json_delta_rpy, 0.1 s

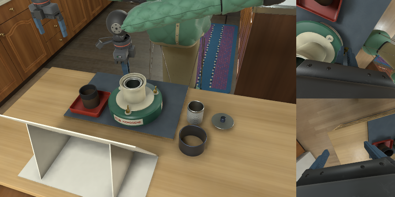R 653 -387 224, 0 0 -100, 0 100 0, 110. L 693 -37 111, 0 0 -100, -98 -20 0, 12. Camera 1367 336 663, -67 -29 -68, -34 94 -6

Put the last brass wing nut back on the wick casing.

{"left": {"position": {"x": 4.6, "y": -0.1, "z": 1.6}, "rotation": {"roll": -0.2, "pitch": -0.1, "yaw": 10.8}, "grip": 0.00}}
